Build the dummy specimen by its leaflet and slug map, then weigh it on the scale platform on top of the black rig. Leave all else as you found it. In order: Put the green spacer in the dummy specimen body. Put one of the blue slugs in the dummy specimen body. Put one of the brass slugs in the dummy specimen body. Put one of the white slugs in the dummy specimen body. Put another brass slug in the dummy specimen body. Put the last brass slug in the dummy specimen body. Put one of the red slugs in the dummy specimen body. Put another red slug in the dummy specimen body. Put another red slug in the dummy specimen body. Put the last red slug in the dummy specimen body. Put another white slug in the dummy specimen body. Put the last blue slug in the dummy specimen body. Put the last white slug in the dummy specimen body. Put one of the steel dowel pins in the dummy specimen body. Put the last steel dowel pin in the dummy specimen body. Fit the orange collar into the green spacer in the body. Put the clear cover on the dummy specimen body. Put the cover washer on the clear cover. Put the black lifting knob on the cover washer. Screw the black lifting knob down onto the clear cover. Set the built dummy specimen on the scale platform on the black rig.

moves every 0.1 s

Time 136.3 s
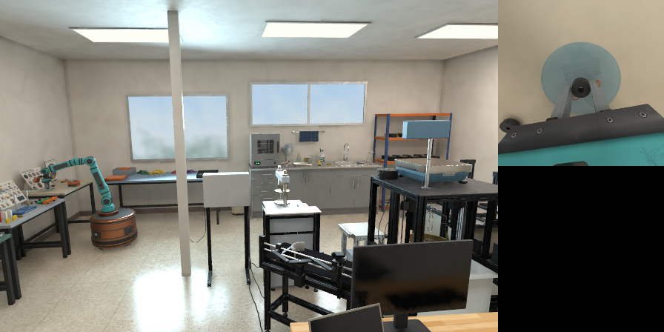C509 R000716999500600500495500400033

R520450525500507500500
R532454538500510500500
R539462548500512500500
R544472555500514500500
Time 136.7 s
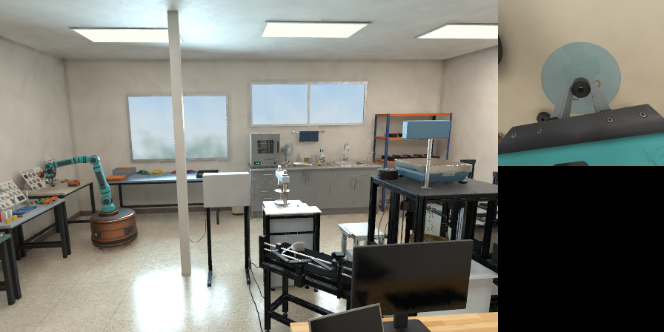C509 R000702999500600500484500401033

R546477558500515500500
R547479559500516500500
R548479559501516500500
R548479558501516500500
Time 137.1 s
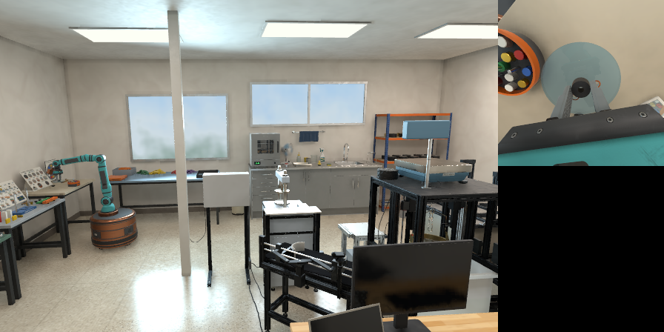C509 R000696999500600500468500405033

R548479558501515500500
R548479558501515500500
R547479559500515500500
R548481559500515499500
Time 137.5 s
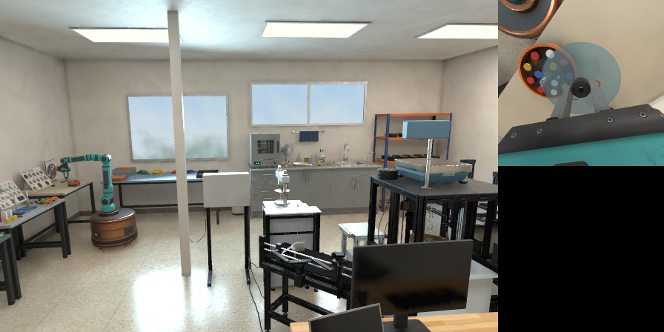C509 R000690999499600500452499412033

R545486556501515499500
R536500544501512499500
R524512529501508500500
R512515515
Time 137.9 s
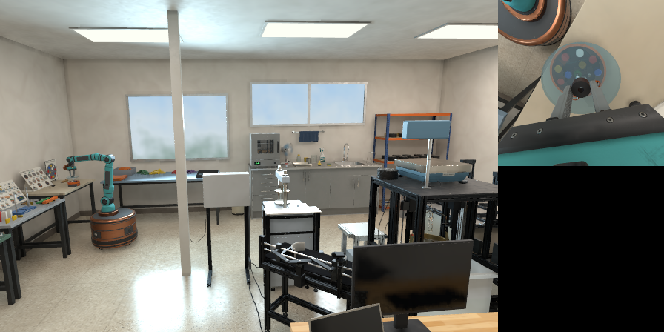C509 R000690999500600500442500419033

hold
R503503502
hold
hold
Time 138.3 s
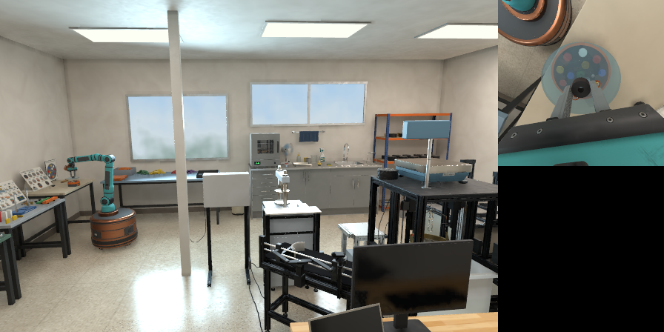C509 R000692999500600500441500419033

hold
R501503500
R501507500
R501511501
R501513500
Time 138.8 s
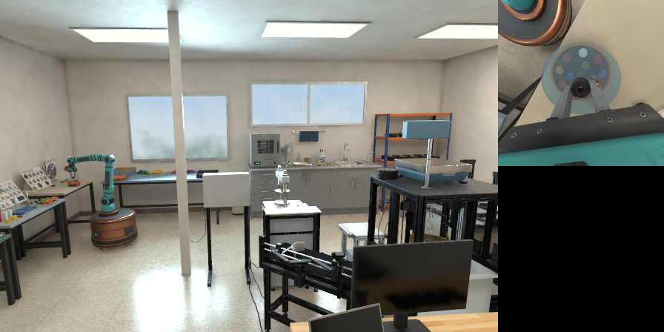C509 R000694999500600500441500419033

R501514500
R501515500
R501515500
R501515500
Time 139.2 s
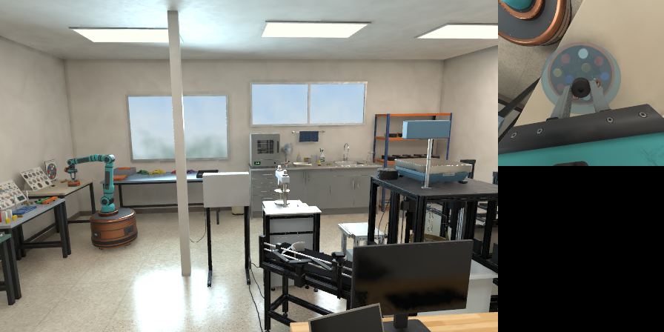C509 R000699999500600500441500419033

R501515500
R501514500
R501510500
hold
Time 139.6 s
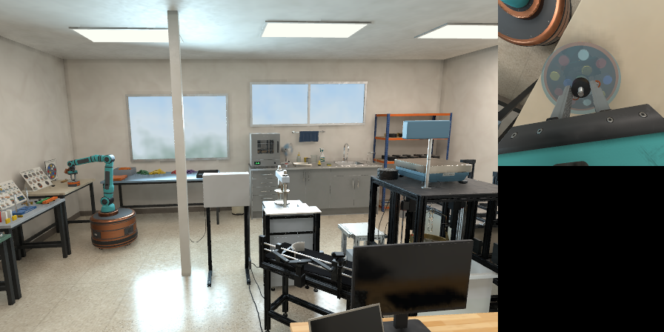C509 R000704999500600500441500419033

hold
R501499500500499500500
hold
hold
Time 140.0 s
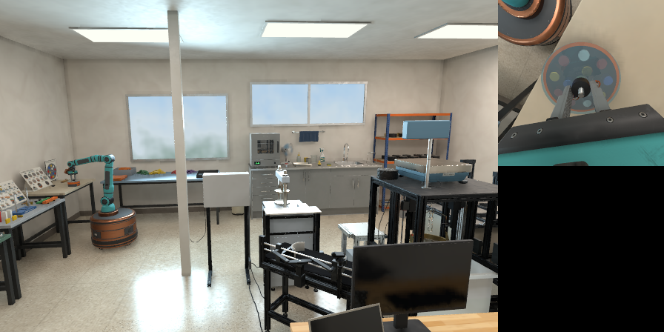C509 R000704999500600500442500419033

hold
R501500500500500500512
hold
hold
hold
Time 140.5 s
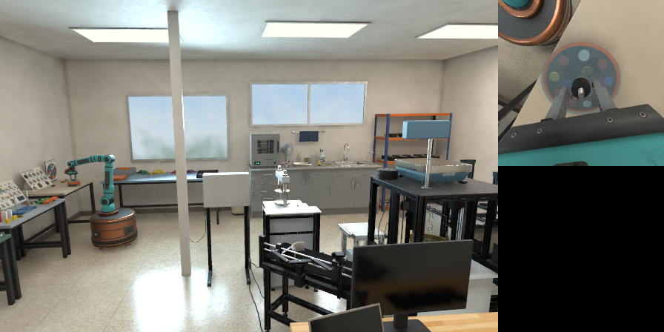C509 R000705999500600500442500419045

R500492501
R498481502
R490473511
R476472524
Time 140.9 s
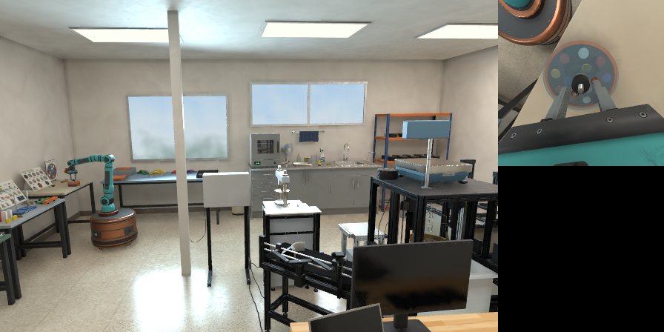C509 R000701999500600500442500419045

R462479538
R452489548500501500500
R448497553
R447501555
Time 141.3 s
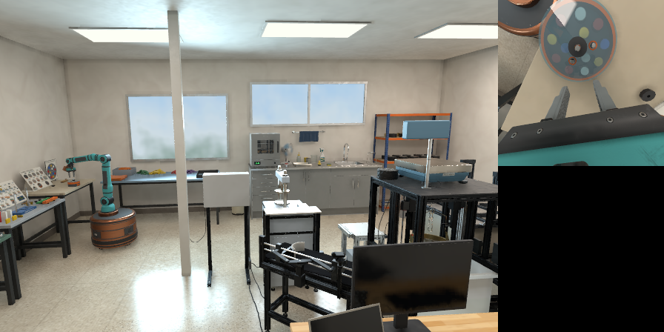C509 R000696999500600500441500419045

R447503555
R447503555
R447503555
R446503555
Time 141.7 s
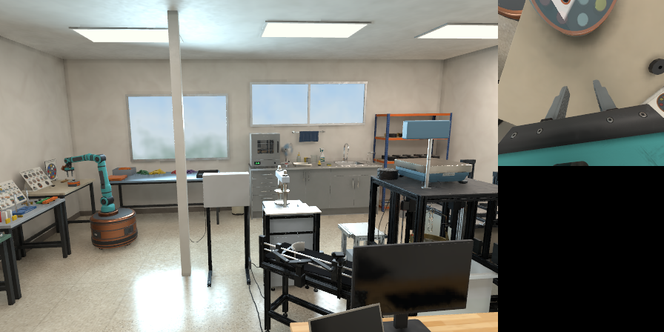C509 R000697999500600500441500419045

R446503554501501500500
R446504554
R447504554
R447503554
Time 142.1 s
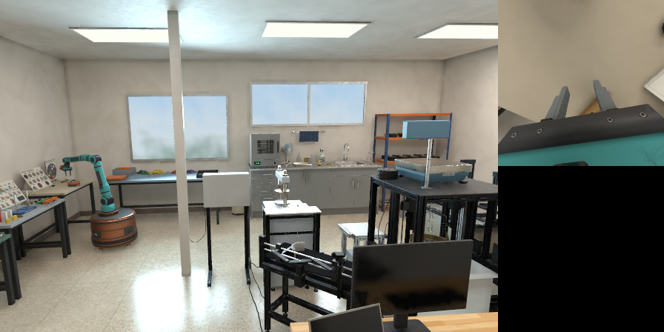C509 R000698999501600500441500420045

R447503554
R447503554
R447505553
R448508553500501501500
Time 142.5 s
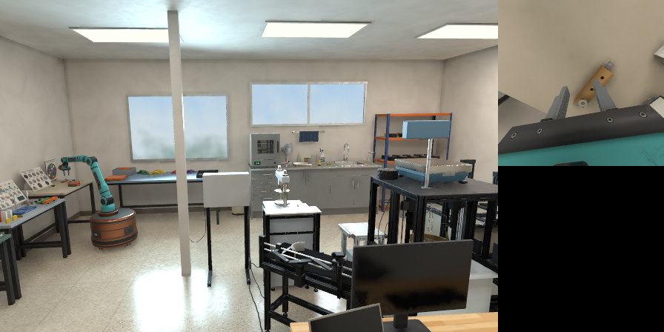C509 R000700999501600500440500420045

R456514544
R469522532
R484522517
R494515506
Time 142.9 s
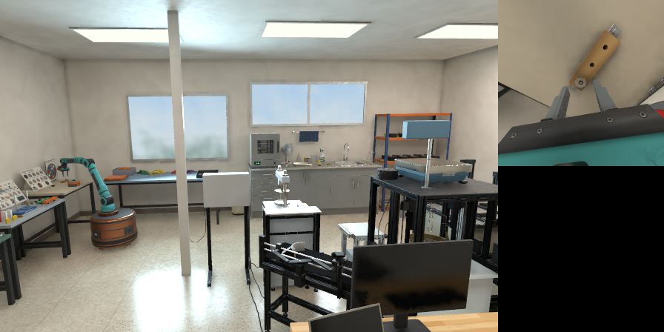C509 R000706999500600499440500420045

R499506502
hold
hold
hold
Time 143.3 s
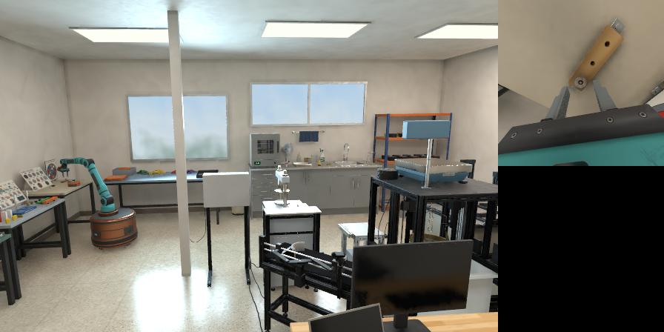C509 R000708999500600500440500420045

R501506500
R500514501
R500521501
R500521501
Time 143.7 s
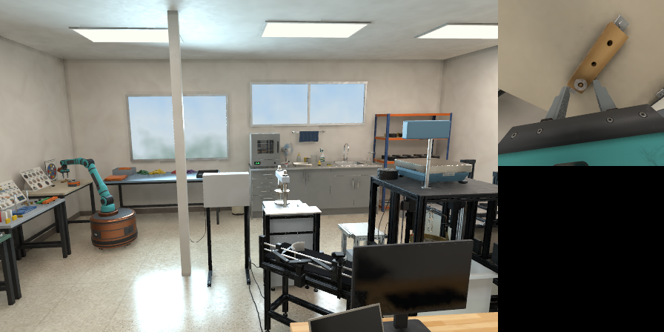C509 R000712999500600500440500420045

R501515500
R501507500
hold
R501499500501500500474
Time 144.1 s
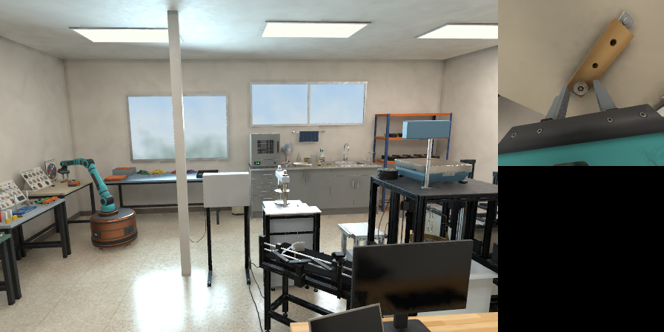C509 R000715999500600500440500420045

hold
hold
hold
R501496499
R501487499500500500493
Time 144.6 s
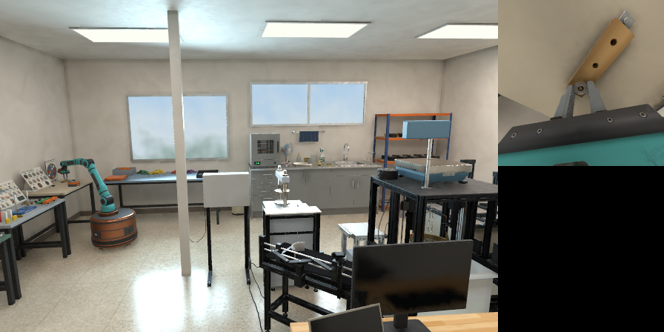C509 R000715999500600501440501420025

R503475497500500500504
R511462490
R521455480
R534460467
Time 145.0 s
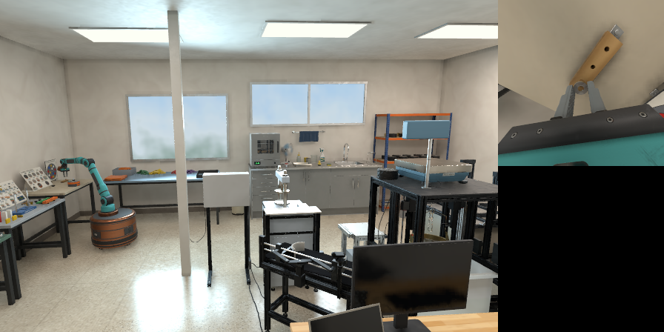C509 R000705999500600501440501420025

R543471457
R549482451500501500500
R552488449
R553490448499501500500
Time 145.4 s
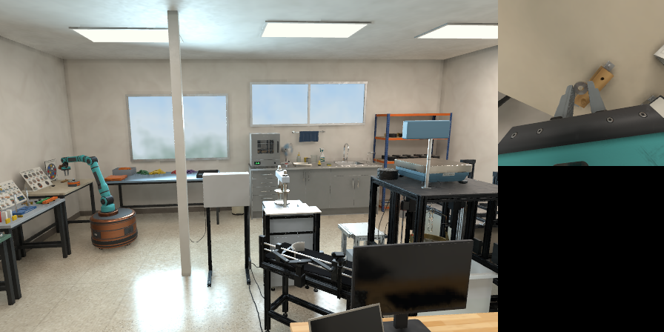C509 R000699999500600501439501421025

R553490448
R553490448
R553490448
R553490448500501500500
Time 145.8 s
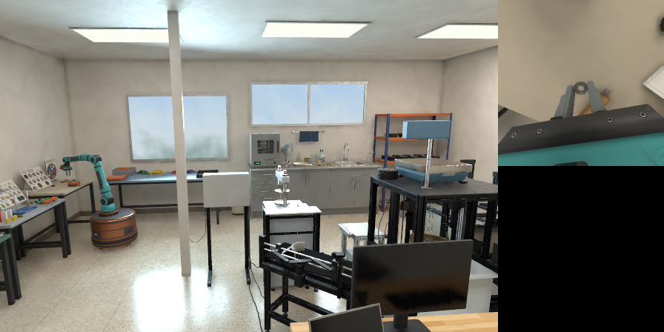C509 R000697999500600500439500421025

R553490448
R553490448
R552490448
R552490448
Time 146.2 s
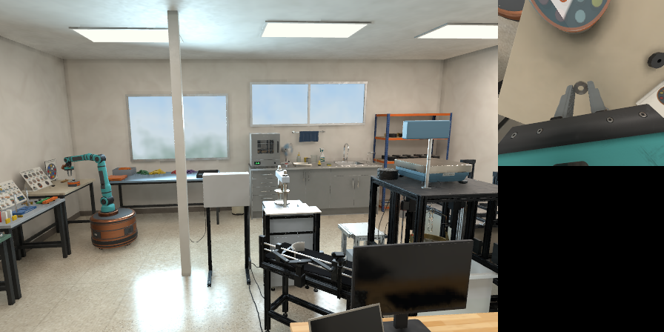C509 R000693999500600501438500421025

R552490448499501500500
R553490448
R553491448
R552494449
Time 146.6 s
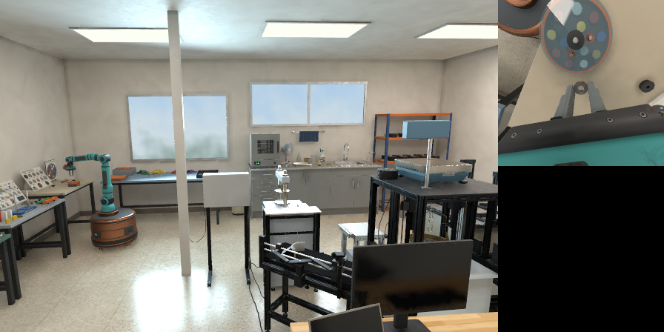C509 R000691999499600501438500422025

R549499452500501499500
R538509463
R525518476
R512517488
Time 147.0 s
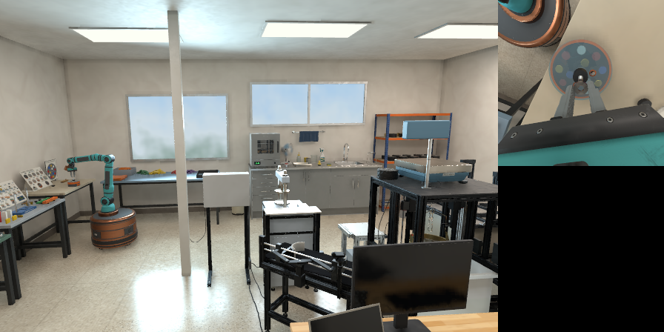C509 R000694999500600501437501422025

R505511496499500500500
R502503499
hold
hold
R501502500
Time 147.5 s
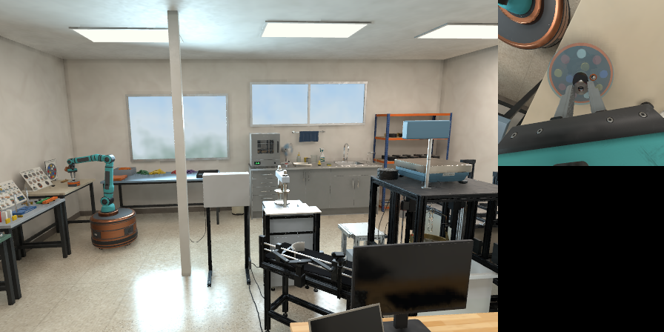C509 R000696999500600500437500422025

R501506500
R501509500
R500511500
R501513500
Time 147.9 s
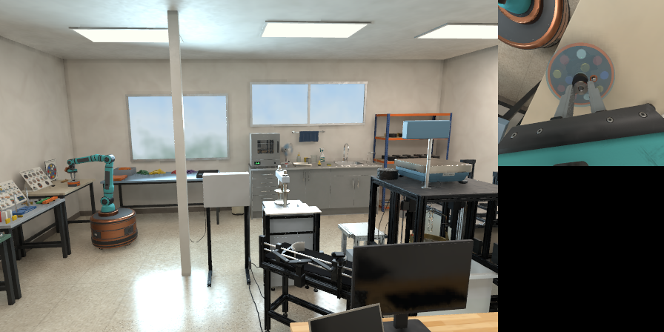C509 R000698999500600500437500422025

R501514500
R501512499
hold
hold
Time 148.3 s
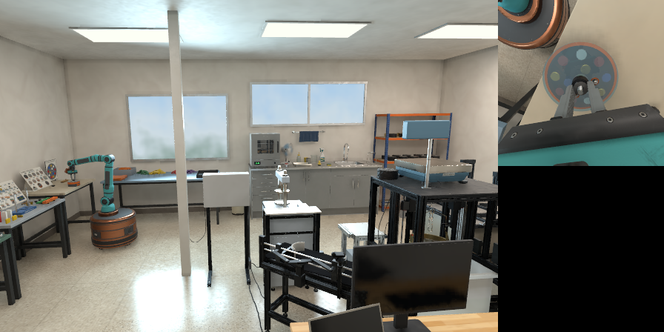C509 R000702999500600500437500422025

hold
R501500500500500500511
hold
hold
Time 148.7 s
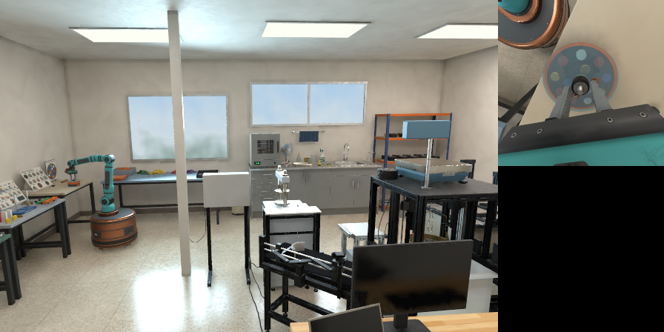C509 R000702999500600500437500422036

hold
R501497500
R499487499500498500500
R495477499500494500500
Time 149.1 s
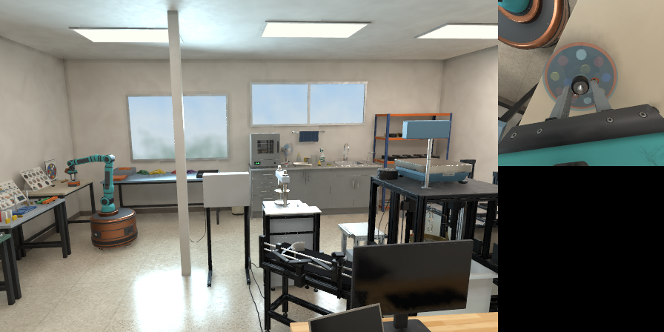C509 R000701999500600500438500422036

R480473497500481500500
R464478495500467500526
R450489493500456500500
R443499492500450500500
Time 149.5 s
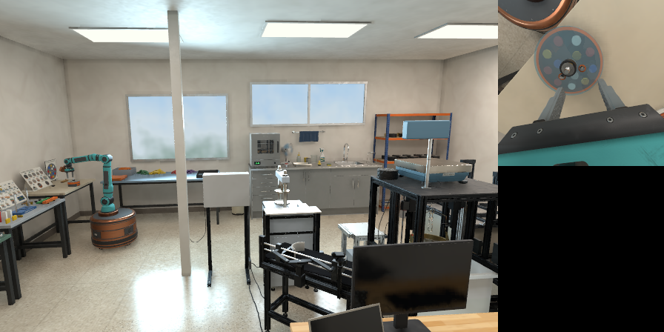C509 R000695999500600501468501405062

R442505491500448500500
R442508491500448500500
R442509491499448501500
R441509491499448501500
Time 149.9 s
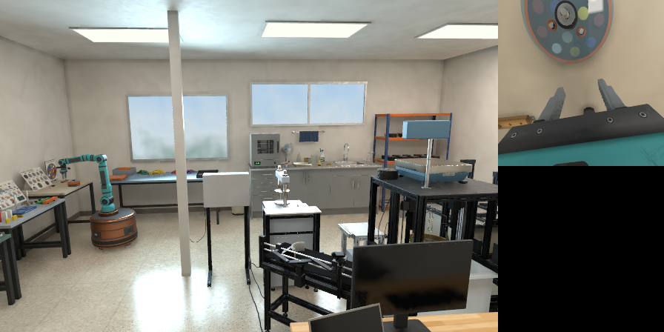C509 R000697999500600501524500403062

R441509492499448501500
R441509491500447500500
R442509491500447500500
R442510491500447500500
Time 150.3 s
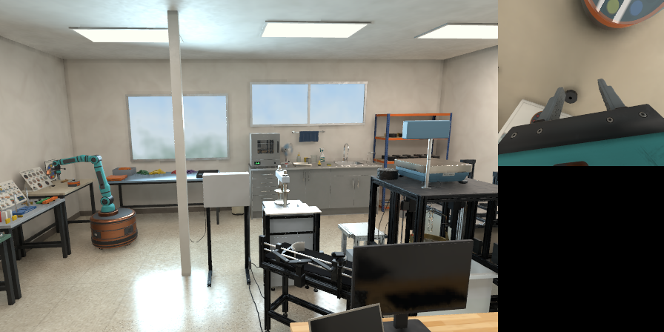C509 R000700999500600500568500427062

R442512491500448500500
R445517492500451500500
R458523493500462500500
R473526496499475501500
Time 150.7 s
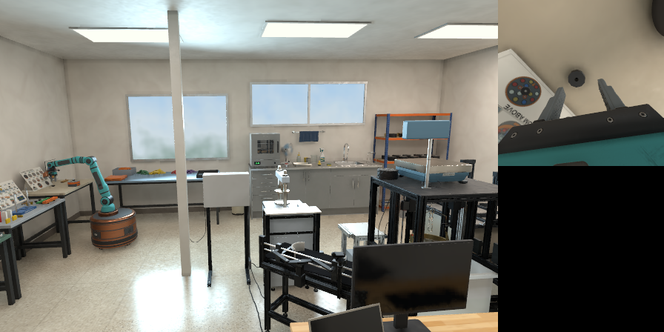C509 R000707999501600500597499476062

R488520498
R496510499500495501500
hold
R500500499
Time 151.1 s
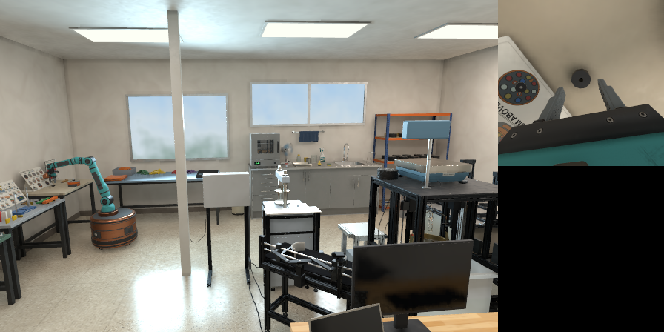C509 R000711999500600500599500483062

hold
hold
R501506500500501500500
R501514500500503500500
R501523500
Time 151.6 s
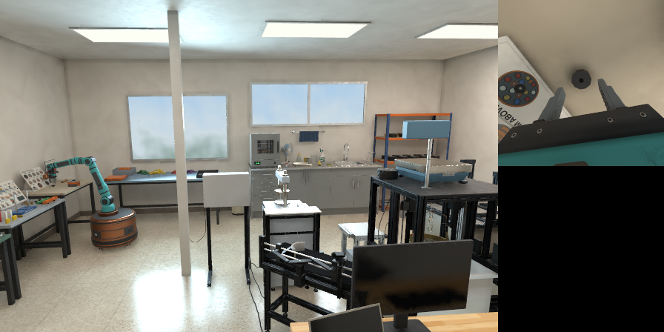C509 R000712999500600500598500482062

R502527500500504500500
R502526500
R502522500
R502515499
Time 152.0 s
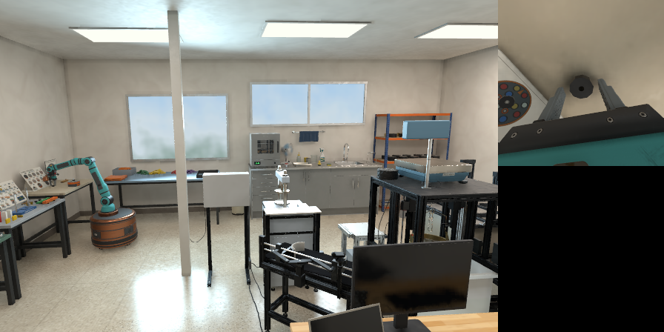C509 R000721999500600500598500479062

R501507499500500500468
hold
hold
hold
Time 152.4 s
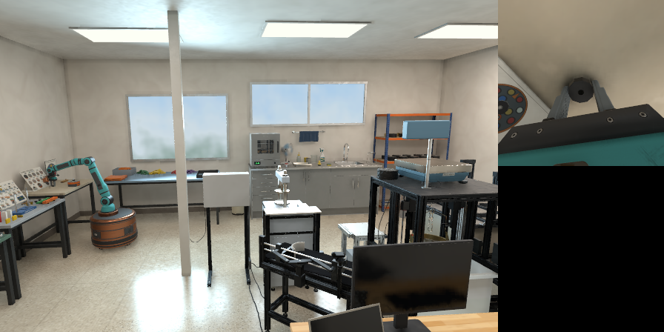C509 R000723999500600500598500479041

R501497500
R502487500
R506474500500498501500
R517459502500492501500
R531451503500485501500
